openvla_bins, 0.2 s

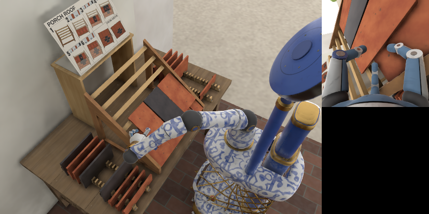R -97 144 1525, 17 -33 93, -68 65 35, 55, tips 0 -32 146, 34 19 145, -32 17 146. Base. Camera 2173, -1 -63 -78

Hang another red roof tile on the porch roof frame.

124 126 127 123 123 127 86 128 128 128 121 126 130 132 127 128 128 128 128
